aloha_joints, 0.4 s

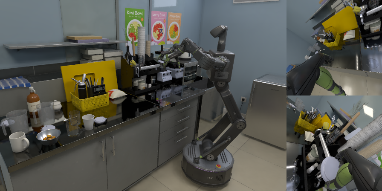R joints 88 75 -76 101 72 -51 17, 558 -384 332, 29 -3 -96, 94 21 28, 56, tips 14 -2 124, 15 95 126, 6 44 67, -10 41 59, -22 41 53. L joints 109 62 -78 124 81 -91 61, 426 226 390, 0 0 -100, -100 0 0, 96, tips 15 12 123, 21 -106 124, 4 -106 125, -13 -107 122, -28 -104 102. Torso joints 473. Base. Camera 396 1846 707, 15 -93 -33, -99 -17 2
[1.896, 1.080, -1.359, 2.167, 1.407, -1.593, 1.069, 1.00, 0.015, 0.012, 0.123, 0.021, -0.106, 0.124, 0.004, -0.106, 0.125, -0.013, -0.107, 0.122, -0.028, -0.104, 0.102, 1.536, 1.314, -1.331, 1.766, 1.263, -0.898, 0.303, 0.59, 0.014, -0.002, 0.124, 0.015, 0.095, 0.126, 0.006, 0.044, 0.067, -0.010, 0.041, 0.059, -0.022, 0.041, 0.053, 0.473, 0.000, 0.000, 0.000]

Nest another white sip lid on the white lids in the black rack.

[1.897, 1.081, -1.358, 2.170, 1.409, -1.594, 1.070, 1.00, 0.015, 0.012, 0.123, 0.021, -0.106, 0.124, 0.004, -0.106, 0.125, -0.013, -0.107, 0.122, -0.028, -0.104, 0.102, 1.609, 1.013, -1.306, 1.183, 1.402, -1.076, -0.053, 0.43, 0.013, 0.004, 0.125, 0.017, 0.089, 0.127, 0.006, 0.044, 0.067, -0.010, 0.042, 0.059, -0.021, 0.041, 0.053, 0.473, 0.000, 0.000, 0.000]
